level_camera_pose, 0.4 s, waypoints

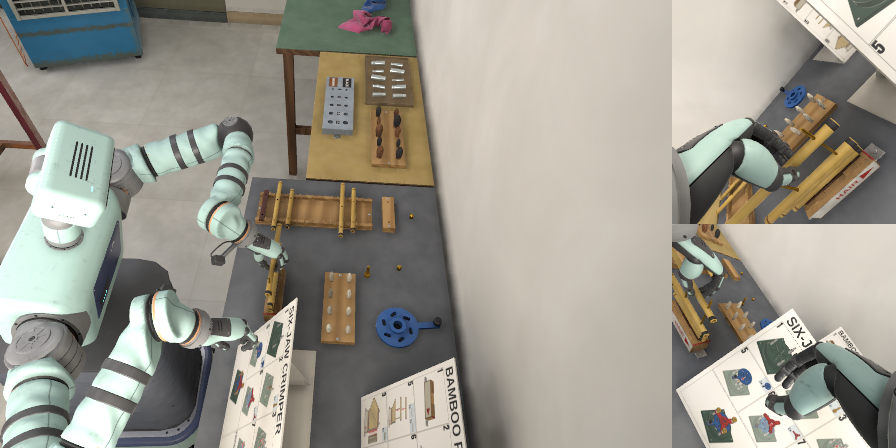R -157 825 353, 0 100 0, 98 0 22, 19, tips 12 24 104, 18 55 105, 3 56 105. L -113 919 591, 2 100 3, -100 2 2, 9, tips 12 -29 104, 18 -50 105, 4 -51 105. Base. Camera 1063, 4 78 62, 100 -5 0
R461706338500600500598500522019t500500500i500500500m500500500 L472730398502600503400502502009t500500500i500500500m500500500 B500500500

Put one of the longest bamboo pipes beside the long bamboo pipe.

L472740398502600503400502502000t501490497i500506498m500504499
